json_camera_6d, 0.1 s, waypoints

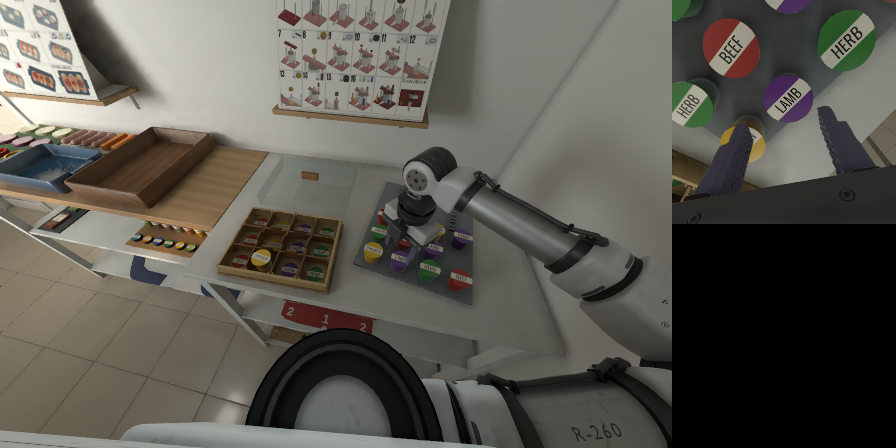R 153 61 536, 0 65 76, 56 63 -54, 58. Base. Camera 535, 0 -65 -76
{"arm": {"position": [0.153, 0.061, 0.536], "rotation": [0.828, -0.425, 0.365, 0.560, 0.625, -0.543], "gripper": 0.058}, "base": [0.000, 0.000, 0.000]}

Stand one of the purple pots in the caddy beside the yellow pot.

{"arm": {"position": [0.165, 0.061, 0.536], "rotation": [0.826, -0.426, 0.370, 0.564, 0.622, -0.542], "gripper": 0.058}, "base": [0.001, 0.000, 0.000]}
